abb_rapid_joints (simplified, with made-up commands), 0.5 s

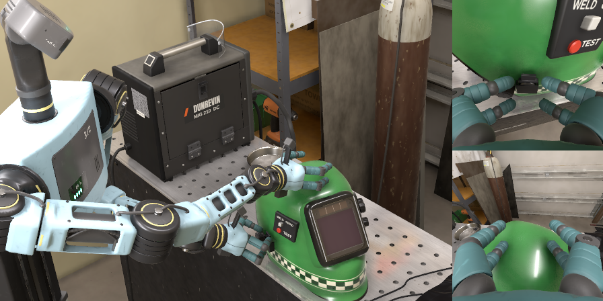R joints 67 -19 -91 48 23 -11 141, 536 332 265, 47 83 -29, 86 -50 -3, 64, tips 19 -40 131, 19 40 131, -19 40 131, -19 -40 131. L joints -23 1 -17 110 116 58 -16, 429 266 79, 70 55 -47, 62 -79 0, 33, tips 19 25 109, 19 -24 109, -19 -24 109, -19 24 109. Torso joints 917. Camera 737 -1091 1181, -24 83 -51, 97 24 -7
T_ROB_R: MoveAbsJ [67.5,-19.4,-91.4,47.6,22.5,-11.2,141.3], v10, fine, tool0;
T_ROB_R: g_MoveTo 63.7;
T_ROB_R: Set_thumb [18.6,-39.9,131.2];
T_ROB_R: Set_index [18.6,40.0,131.2];
T_ROB_R: Set_middle [-18.6,40.1,131.1];
T_ROB_R: Set_ring [-18.6,-40.3,130.5];
T_ROB_L: MoveAbsJ [-23.3,1.2,-16.9,110.2,116.0,57.7,-16.1], v10, fine, tool0;
T_ROB_L: g_MoveTo 32.5;
T_ROB_L: Set_thumb [18.6,24.6,109.1];
T_ROB_L: Set_index [18.6,-24.2,109.0];
T_ROB_L: Set_middle [-18.6,-24.1,108.9];
T_ROB_L: Set_ring [-18.6,24.3,108.9];
Set_torso [917.2];

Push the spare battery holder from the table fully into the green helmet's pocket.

T_ROB_R: MoveAbsJ [67.6,-20.1,-92.6,45.9,23.6,-10.2,141.3], v20, fine, tool0;
T_ROB_R: g_MoveTo 64.0;
T_ROB_R: Set_thumb [18.6,-40.0,131.2];
T_ROB_R: Set_index [18.6,40.3,131.2];
T_ROB_R: Set_middle [-18.6,40.4,131.4];
T_ROB_R: Set_ring [-18.6,-43.3,131.5];
T_ROB_L: MoveAbsJ [-22.8,1.4,-16.5,109.9,116.8,57.5,-16.6], v10, fine, tool0;
T_ROB_L: g_MoveTo 22.1;
T_ROB_L: Set_thumb [18.6,19.6,109.1];
T_ROB_L: Set_index [18.6,-19.2,109.0];
T_ROB_L: Set_middle [-18.6,-19.1,108.9];
T_ROB_L: Set_ring [-18.6,19.2,108.9];
